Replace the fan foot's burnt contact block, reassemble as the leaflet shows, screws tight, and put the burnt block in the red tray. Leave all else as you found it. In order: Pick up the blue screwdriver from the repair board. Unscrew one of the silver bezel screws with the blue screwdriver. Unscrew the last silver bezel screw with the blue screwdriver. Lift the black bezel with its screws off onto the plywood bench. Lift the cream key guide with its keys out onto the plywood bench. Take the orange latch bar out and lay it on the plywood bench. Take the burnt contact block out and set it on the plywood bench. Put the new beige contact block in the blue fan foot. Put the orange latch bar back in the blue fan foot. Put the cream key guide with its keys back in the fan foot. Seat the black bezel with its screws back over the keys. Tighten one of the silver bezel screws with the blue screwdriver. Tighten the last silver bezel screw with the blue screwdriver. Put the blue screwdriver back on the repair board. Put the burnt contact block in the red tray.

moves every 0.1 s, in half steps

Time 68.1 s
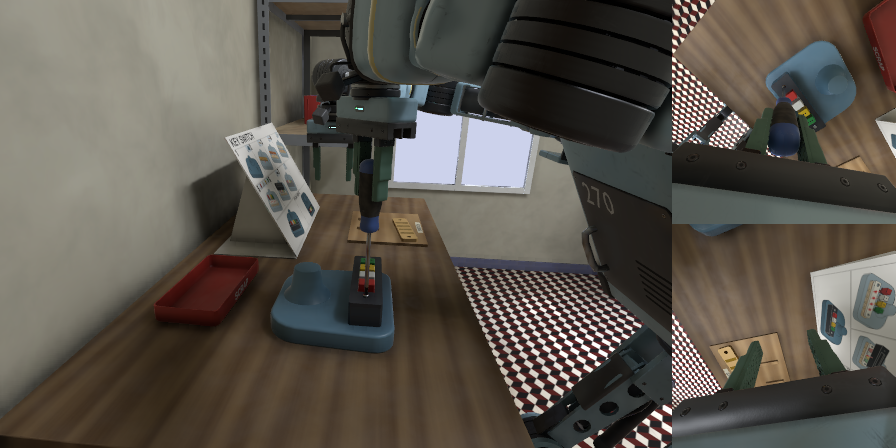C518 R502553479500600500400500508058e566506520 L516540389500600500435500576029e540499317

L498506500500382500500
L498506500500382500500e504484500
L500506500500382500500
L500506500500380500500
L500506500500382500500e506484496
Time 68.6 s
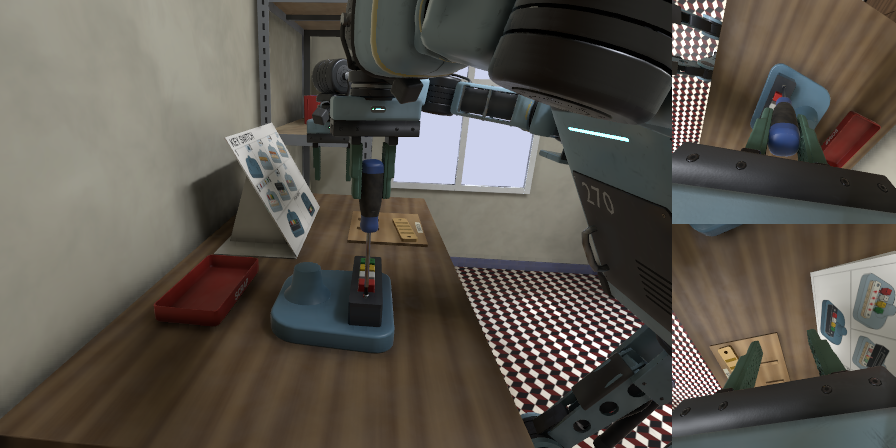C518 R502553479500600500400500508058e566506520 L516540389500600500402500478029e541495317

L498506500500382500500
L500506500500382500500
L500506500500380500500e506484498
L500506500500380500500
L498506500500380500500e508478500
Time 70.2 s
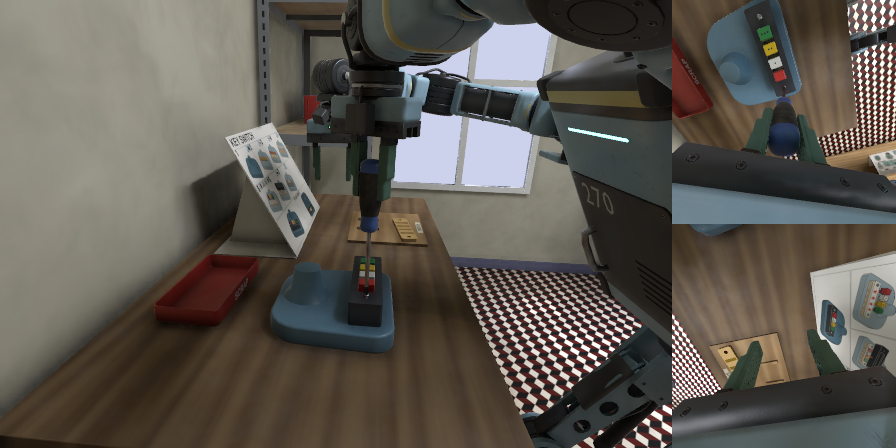C518 R502553479500600500400500508058e566507520 L516539389500600500580500440029e545484318

L498490500500548500500
L500496500500592500500e496510498
L500500500500612500500
L500498500502616500500
L500500500502616498500e492522498
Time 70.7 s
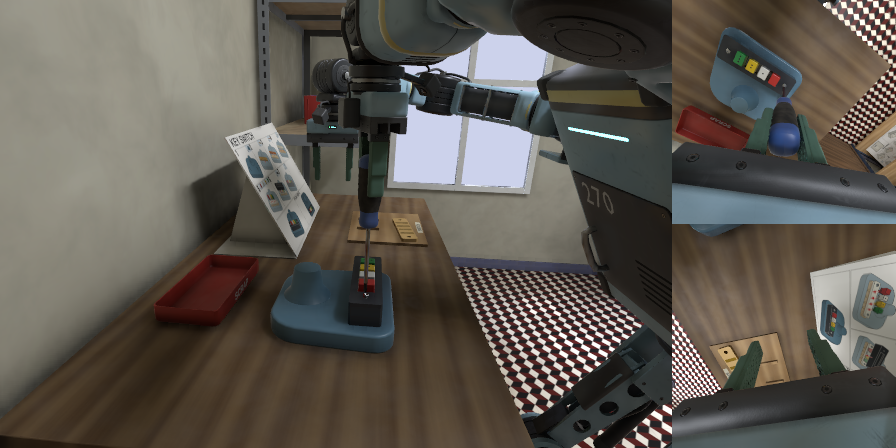C518 R502553479500600500400500508058e566506520 L516538389500600500514500401029e544488317

L500500498500616500500
L500500500500616500500e494516500
L500500500500616500500
L500500500500616500500e494516502
L500502500500616500500
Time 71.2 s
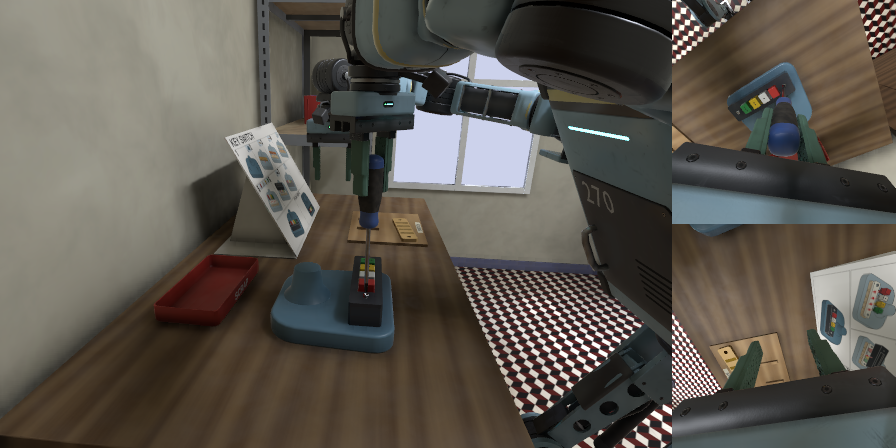C518 R502553479500600500400500508058e566506520 L516538389500600500419500442029e542493317

L500498500502616500500e496516498
L500500500500616500500
L500500500500616500500e496512502
L500500502500616500500
L500498500502616500500
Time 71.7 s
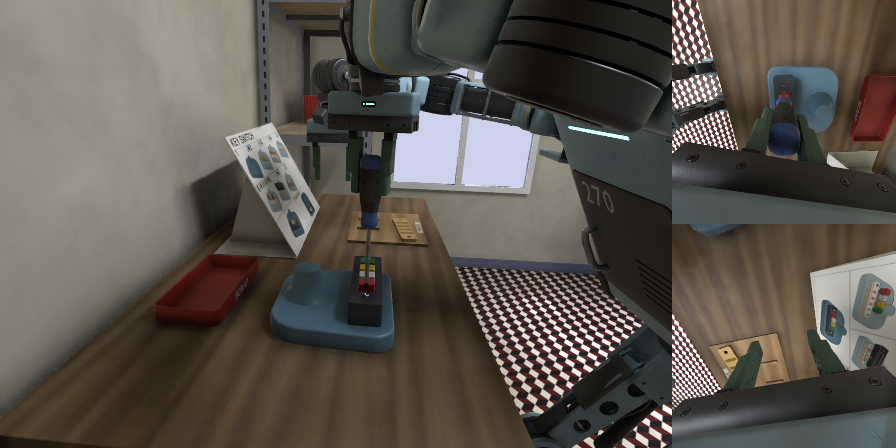C518 R502553479500600500400500508058e566506520 L516538389500600500411500545029e541497318

L500500500502616500500e498512502
L500500500500616500500
L500500500500616500500
L500500502502616500500e498510500
L500500500502618500500
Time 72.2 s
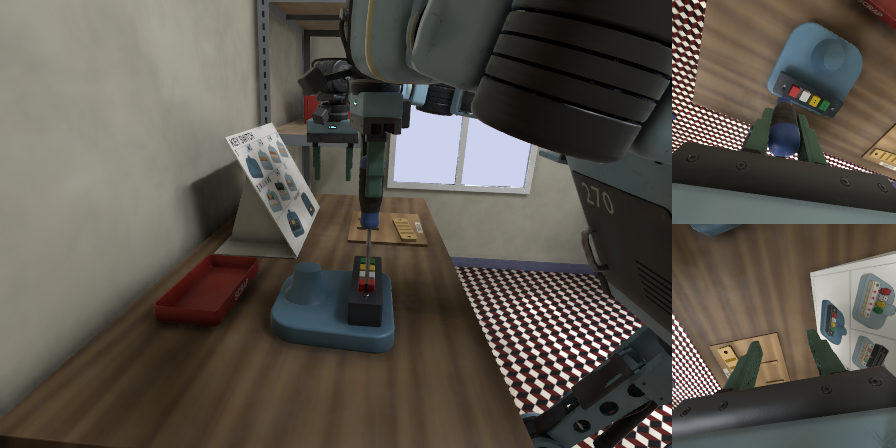C518 R502553479500600500400500508058e566506520 L516538389500600500499500600029e540501318

L500498500500616502500
L500502500500608500500e498512500
L500508502500568500500
L500514500500516500500
L500512500500456500500
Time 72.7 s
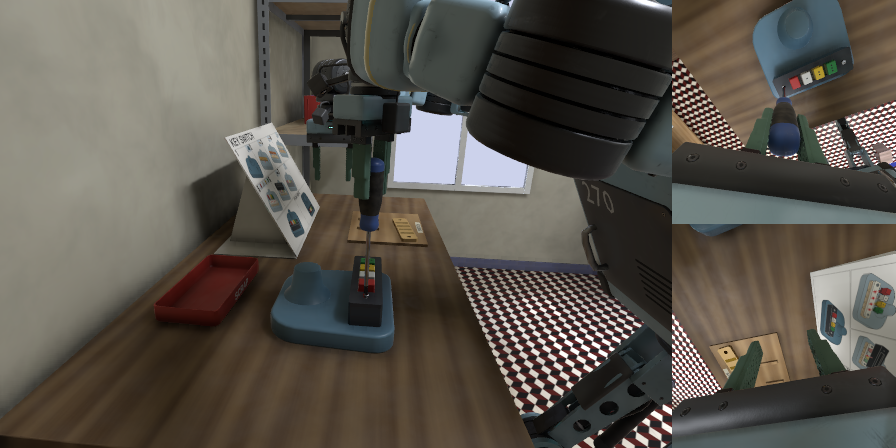C518 R502553479500600500400500508058e566506520 L516539389500600500565500576029e539503318

L500506500500408500500e502494496
L500506500500386500500
L500506500500384500500e504488494
L498506500500382500500
L498506500500380500500
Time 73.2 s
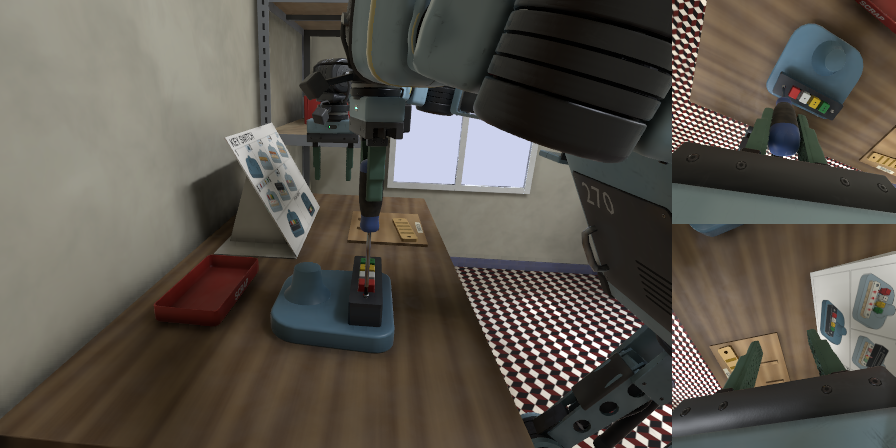C518 R502553479500600500400500508058e566506520 L516540389499600500474500596029e540501318

L498506500500382500500e502490498
L500506500500382500500
L500506500500382500500e504488498
L500506500500382500500
L498506500500380500500e506486494
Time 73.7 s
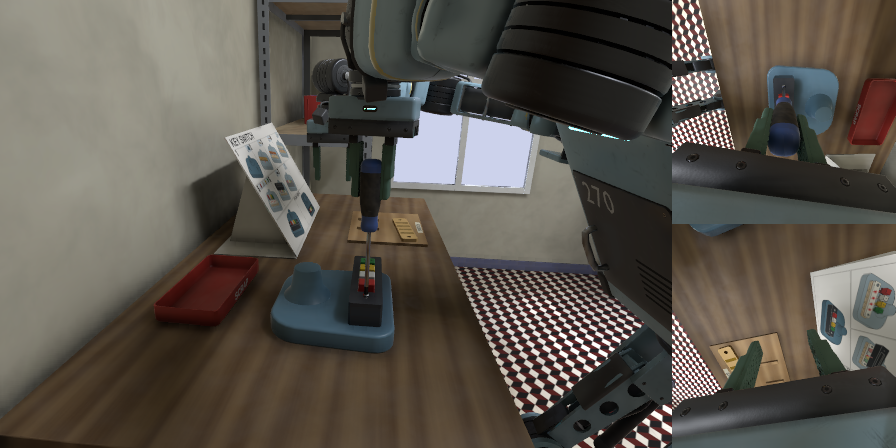C518 R502553479500600500400500508058e566506520 L516539389500600500402500521029e541497318

L498506500500382500500
L500506500500382500500
L500506500500382500500e506486494
L500506500500382500500
L500506500500382500500e506482498
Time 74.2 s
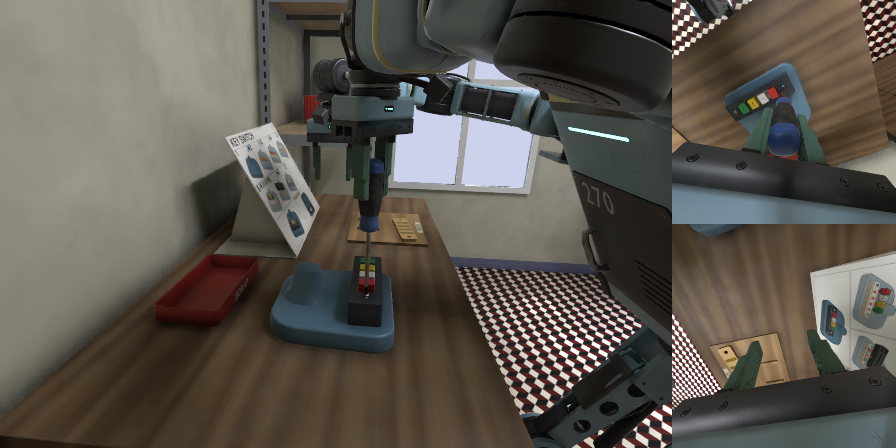C518 R502553479500600500400500508058e566506520 L516539389500600500436500423029e542493317

L500506502500382500500
L498506500500380500500
L498506500500382500500e506484500
L498506500500382500500
L500506502500382502500e508478502
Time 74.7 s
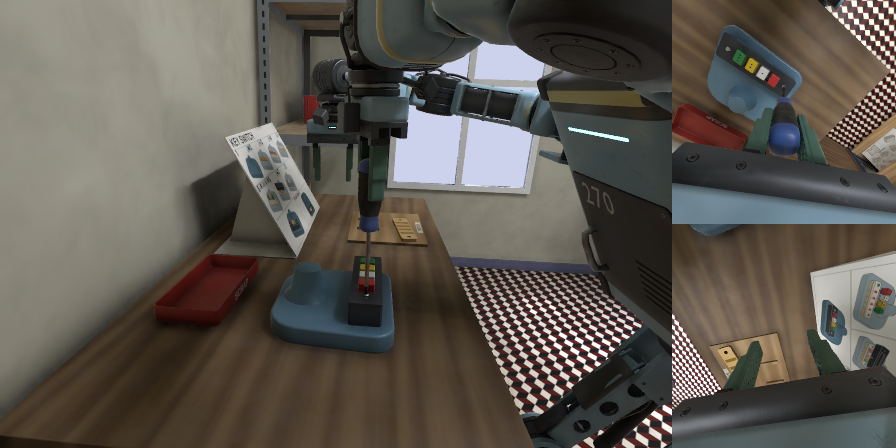C518 R502553479500600500400500508058e566507520 L516539389500600500539500408029e543488317

L500506502500390502500
L498506500500430500500
L498506500500472500500
hold
hold
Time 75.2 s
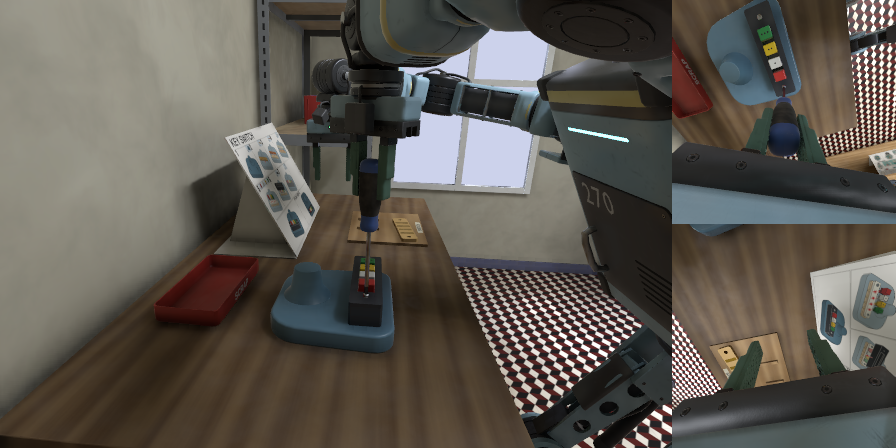C518 R502553479500600500400500508058e566506520 L516539389500600500580500440029e544486318

L500498500
L500490500500508500500
L500490500500548500500e500500500
L500494500500592500500e496510498
L500498500500612500500
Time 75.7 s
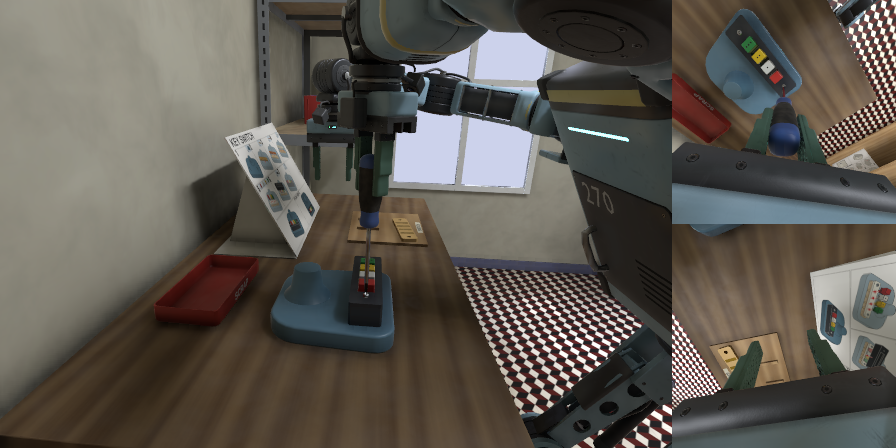C518 R502553479500600500400500508058e566506520 L516538389500600500545500411029e544486318

L498500500502614500500e494518496
L498502498502616500500
L500500498500618500500
L500500500500616500500e494516502
L500500502500616500500
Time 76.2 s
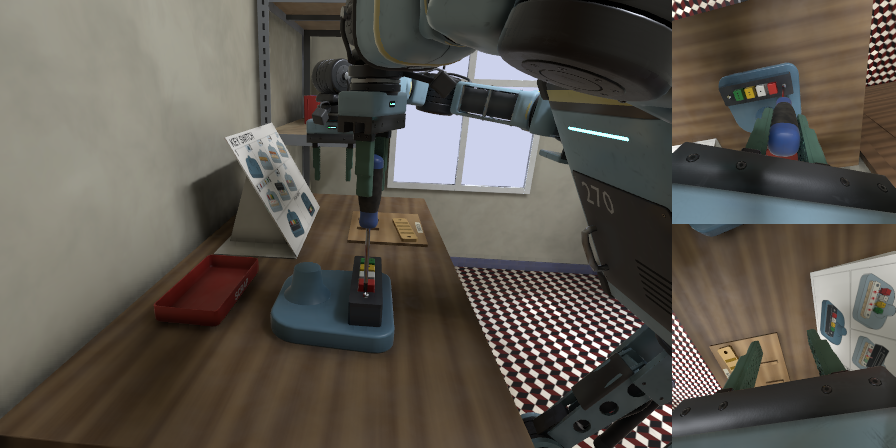C518 R502553479500600500400500508058e566506520 L516538389500600500442500419029e542492317

L500500500500616500500
L500500500500616500500e496516498
L500500500500616500500
L500498500500616500500
L500500500500616500500e496514502
